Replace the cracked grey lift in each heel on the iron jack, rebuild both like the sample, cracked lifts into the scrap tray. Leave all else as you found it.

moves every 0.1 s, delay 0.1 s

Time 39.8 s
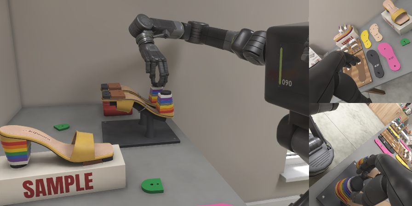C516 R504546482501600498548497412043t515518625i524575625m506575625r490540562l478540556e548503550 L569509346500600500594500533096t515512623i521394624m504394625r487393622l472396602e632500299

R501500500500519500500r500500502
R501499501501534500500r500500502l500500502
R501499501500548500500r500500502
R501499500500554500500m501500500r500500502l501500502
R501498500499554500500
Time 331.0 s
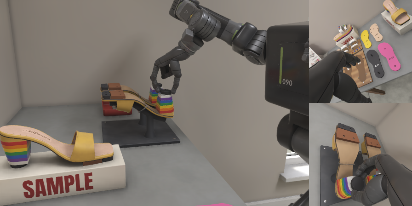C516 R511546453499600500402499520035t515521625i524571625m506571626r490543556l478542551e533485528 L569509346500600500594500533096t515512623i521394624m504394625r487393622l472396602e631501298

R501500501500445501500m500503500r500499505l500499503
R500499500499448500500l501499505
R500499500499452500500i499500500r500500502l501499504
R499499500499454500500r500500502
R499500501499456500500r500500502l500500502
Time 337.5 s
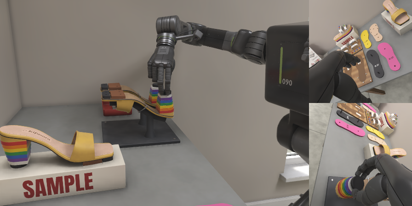C516 R511547453500600499462499407028t515525624i524568625m506568625r490541563l479540556e546505549 L569509346500600500594500533096t515512623i521394624m504394625r487393622l472396602e631501298

R501498500499546500500r500500497l500500498
R500499500500548500500
R500499500500549500500r499500497l500501498
R500498500500552500500
R500499499500555500500r500501498l500501498
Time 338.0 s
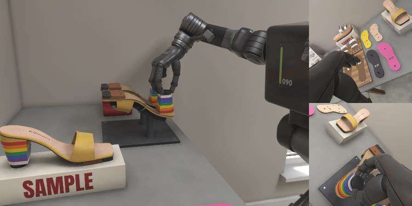C516 R511547453498600499406498466028t515525624i524568625m506568625r490540559l479540553e537497539 L569509346500600500594500533096t515512623i521394624m504394625r487393622l472396602e631501298

R500499499500557500500e465472442
R501498499500557500500t501509498i499495499m500495498r500501499e473469440
R501498500501550500500t501504500i500498500m500498500r499500500e486463446
R501499500501539500500t501500500i500501500m500501500r500499501l500500501e497463457
R501498501500513500500t501499500i500501500m500501500r500499501
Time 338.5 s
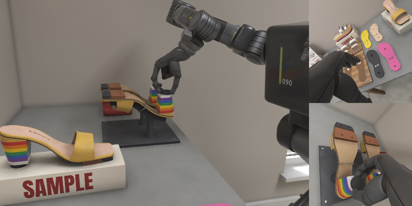C516 R511547453498600501417498555029t514524625i525568626m506569626r490541557l478541552e527480513 L569509346500600500594500533096t515512623i521394624m504394625r487393622l472396602e631501298

R501498501500484500500t501498500i500502500m500501500e508496513
R500499502500460499500t500497500i500502500m500501500
R500500502500448499500t500495500i500505500m500504500r500500501
R501500502500443500500t500495500i499506500m500506500r500500503l500500502
R501499501499444500500t500497500m500504500r500500504
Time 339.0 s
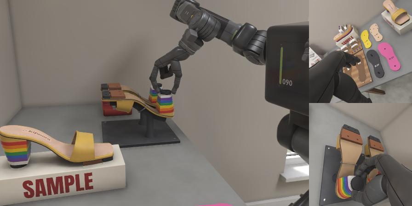C516 R511547453499600501402499520036t515521625i525572626m506572626r490540558l478541553e531483525 L569509346500600500594500533096t515512623i521394624m504394625r487393622l472396602e631501298

R501499501499447500500r500499503l501498503
R500500501499451500500r500499503l501498503
R500499500499453500500r500500502l501499504e523523527
R499499500499455500500r500500502
R499499500499457500500r500500502l500500502
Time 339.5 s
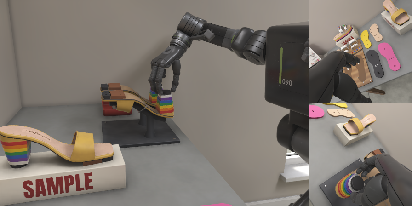C516 R511547453499600499431499428043t515518625i524576626m506576626r490540564l479539558e546501549 L569509346500600500594500533096t515512623i521394624m504394625r487393622l472396602e631501298

R499500500499457500500r500500502
R499499500499456500500
R500499500500455501500r500501501e484508490
R500500500500451500500
R500500500500446500500t500503500i500497500m500497500
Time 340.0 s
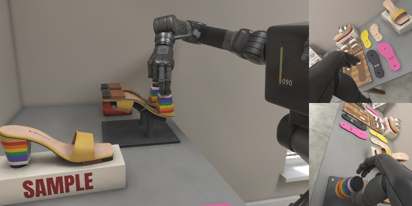C516 R511547453500600498502498400043t515518625i524576626m506576626r490540566l479539559e541505545 L569509346500600500594500533096t515512623i521394624m504394625r487393622l472396602e631501298

R500499500499451500500t500506500i500494500m500494500
R501499499499460500500m500494500
R501499500500476500500t500505500i500494500m500494500
Rt500505500i500494500m500494500
Rt500500499i500494500m500494500
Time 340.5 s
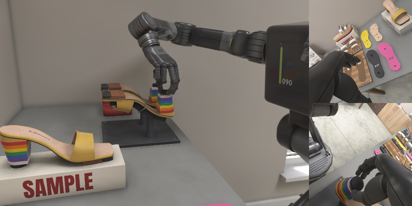C516 R511547453502600498563497422032t515523625i524570626m506569626r490540566l479539559e532505535 L569509346500600500594500533096t515512623i521394624m504394625r487393622l472396602e631501298

Rt500504499i500498499m500498499
R500500501500502500500t500509498i499497499m500496498r500500498l500500499
R500500501500512500500t501514497i499496498m500495497r500500497l501500497
R500499501500526500500i499495498r500500497
R501499501500541501500i499494499m499494498r500500497l501501497
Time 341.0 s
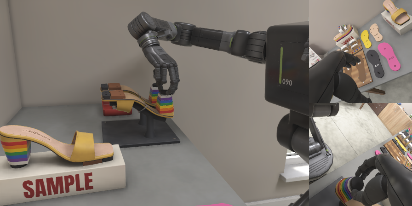C516 R511547453502600498559498419029t515524624i524568625m507568626r490540565l479539558e532505536 L569509346500600500594500533096t515512623i521394624m504394625r487393622l472396602e631501298

R501499501500550501500i499494499r500500497
R501499500500551500500r500500497l500500498e526500524
R501499500500549500500r500500497l500500498
R500499500500546500500
R500499500499545500500t502511498r500501497l500501498
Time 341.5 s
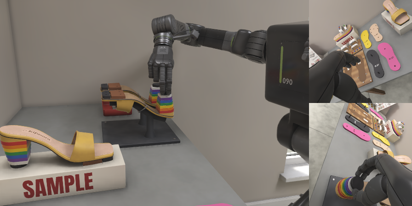C516 R511547453500600499482499402028t514525624i524568626m506568626r490540560l479540554e544506548 L569509346500600500594500533096t515512623i521394624m504394625r487393622l472396602e631500298

R500499500500545500500e500492499
R500499500500547500500
R500499500500548500500r499501499l500501499
R500499500500549500500
R500499500500554500500
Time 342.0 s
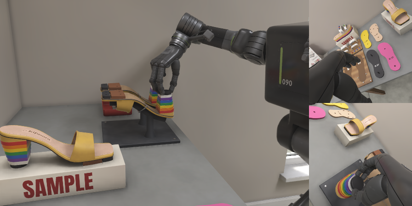C516 R511547453498600499412498453028t515525624i524568626m506568626r490542557l478541552e539500543 L569509346500600500594500533096t515512623i521394624m504394625r487393622l472396602e631501298

R500499500500558500500r500501499l500500499
R500499499500558500500e466472440
R501499499501556500500t501507499i499496499m500496499e476464440
R501499500501548500500t500502500i500499500m500499500l500500501e490459449
R501499501500532500500t501499500i500501500m500501500r500499501e501464466
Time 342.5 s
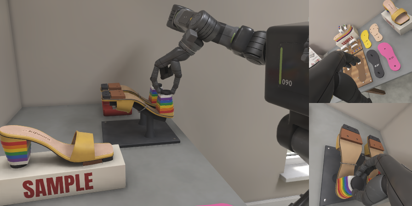C516 R511547453498600501412498547029t514524624i524568626m506568626r490542556l478541551e526484515 L569509346500600500594500533096t515512623i521394624m504394625r487393622l472396602e631501298

R501499501500503500500t501499500i500502500m500501500
R501499502500476499500t501498500i500502500m500502500
R501500502500456499500t500497500i500503500
R500499502499447499500t500494500i500506500m500507499r500500502l501500501
R500499501500443500500t500496500l501499504
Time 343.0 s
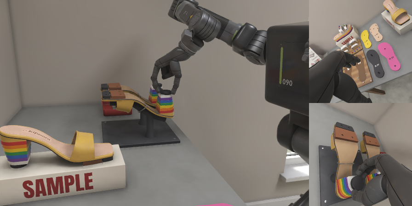C516 R511547453498600501403498523035t515521625i524572626m506571626r490541557l478541552e532485527 L569509346500600500594500533096t515512623i521394624m504394625r487393622l472396602e631501298

R500499501500445500500r500499506l500500503
R501499501499448501500m501501500l500498505e533531546
R500499501499451500500m501499500r500500504
R500499500499454500500r500500502l501499503
R499499500499455500500m500499500r500500502
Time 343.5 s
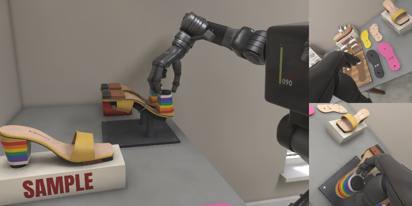C516 R511547453498600500423499436043t515518625i524576626m507576625r490541564l478539558e545500548 L569509346500600500594500533096t515512623i521394624m504394625r487393622l472396602e631501298

R499499500499457500500l501500501
R499499500499456500500r500500501l500500501
R500499500499456500500
R500500500500453500500t500505500i500495500m500495500e482508487 Le499500500
R500500500500449500500i500494500
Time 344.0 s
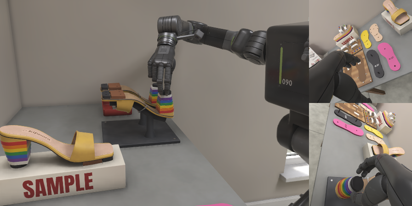C516 R511546453500600498491498400043t515518625i524576626m506576625r490541566l479539560e543504547 L569509346500600500594500533096t515512623i521394624m504394625r487393622l472396602e631501298

R500500500500448500500t500505500i500494500m500495500
R500499499500454500500t500505500i500494500m500495500
R500499499500469500500t500505500i500494500m500495500
R501499500500497500500t500500499i500498500m500495500
R501499501500524500500t500504499i499497499m500499499e515498517
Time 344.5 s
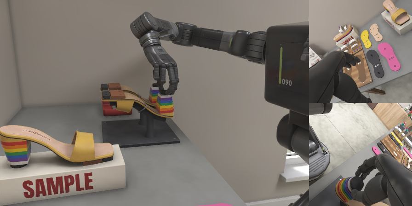C516 R510547453501600498559498419030t516523625i524568626m506568626r490541566l478539560e533505537 L569509346500600500594500533096t515512623i521394624m504394625r487393622l472396602e631501298

R501499502500544501500t500510498i499496499m500498499r500500498l501500498
R501499502500552501500t501514497i499494498m500496498r500500497
R501499501499551500500i499493498l501500497
R500499500499548500500t502511498m499494498r500500497
R500499499500545500500r500500497l500500498e512496509
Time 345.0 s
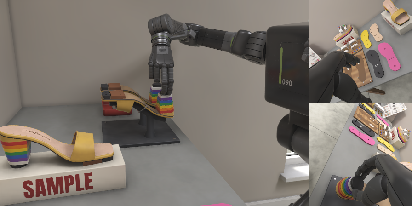C516 R511547453500600498493498400028t514525624i524568626m507569626r490540563l479539557e543506547 L569509346500600500594500533096t515512623i521394624m504394625r487393622l472396602e631501298

R500499500500545500500r500500497l500500498
R500499500500546500500
R500499500500547500500r500501497l500501498
R500499500500548500500
R500499500500550500500r500501497l500501498
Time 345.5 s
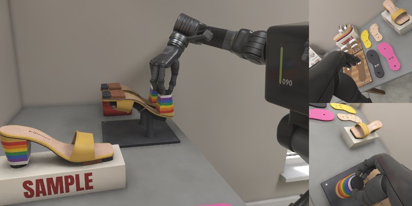C516 R511547453499600499418499443028t514525624i524568626m506568625r490541559l479540554e541501545 L569509346500600500594500533096t515512623i521394624m504394625r487393622l472396602e631501298

R500499500500553500500
R500499500500556500500e465471447
R500499500500558500500r499501499l500501499e469469440
R500499500501554500500t501506499i499496499m500497499r500501500e480463442
R501499500501545500500t500501500i500499500m500499500r500500501l500500501e493460451
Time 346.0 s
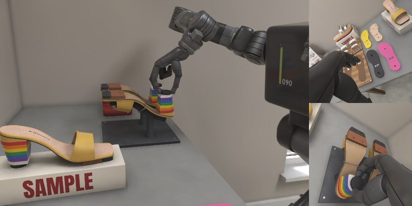C516 R511547453498600500406499535028t514525624i524568625m506568625r490542556l478541552e526486519 L569509346500600500594500533096t515512623i521394624m504394625r487393622l472396602e631501298

R501498501501533500500t500499500i500501500m500501500r500499500l500499501e501465466
R501498501500517500500t501499500i500502500m500502500
Rt501498500i500502500m500502500
Rt501497500i500503500m500502500
Rt500494500i500507500m500505500r500500502l501500502
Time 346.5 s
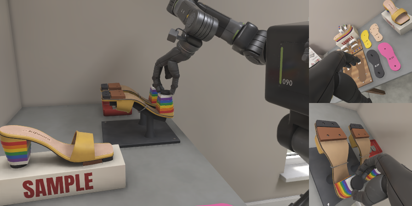C516 R511547453498600501426498568034t515522625i524571626m506571626r490541557l478541552e527478510 L569509346500600500594500533096t515512623i521394624m504394625r487393622l472396602e631501298

Rt500496500i500505500r500499506l500500503
Rl500499503
R500500501500498500500l500500503
R500500501500487500500r500500502
R500499501500474500500r500500502l501500502
